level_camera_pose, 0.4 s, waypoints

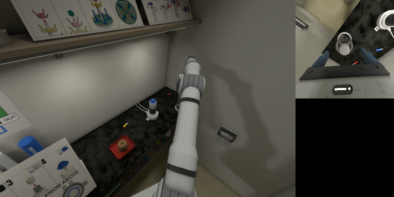R 285 522 785, 0 100 0, -100 0 1, 104. Base. Camera 726, 0 61 79, 100 0 0
R571631446500600500400500501104 B500500500

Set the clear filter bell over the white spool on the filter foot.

R571632446500600500400500496104
